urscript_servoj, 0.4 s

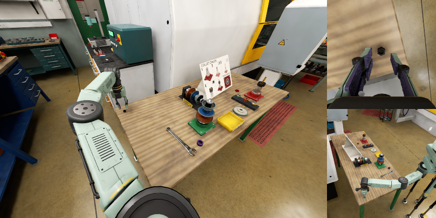R joints -41 101 102 48 74 89 -11, 876 209 50, -1 -1 -100, -10 100 -1, 39. Torso joints 618. Base. Head -7 41. Camera 240 -10 555, 75 -9 -66, -12 -99 0
servoj([-0.7205, 1.7572, 1.7801, 0.8310, 1.2854, 1.5492, -0.1853])
rq_move(171)
set_torso([0.618])
set_base([0.000, 0.000, 0.0000])
set_head([-0.1178, 0.7198])

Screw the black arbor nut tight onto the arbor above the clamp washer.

servoj([-0.7277, 1.7561, 1.7824, 0.8506, 1.2925, 1.5348, -0.1919])
set_base([0.000, 0.000, 0.0002])
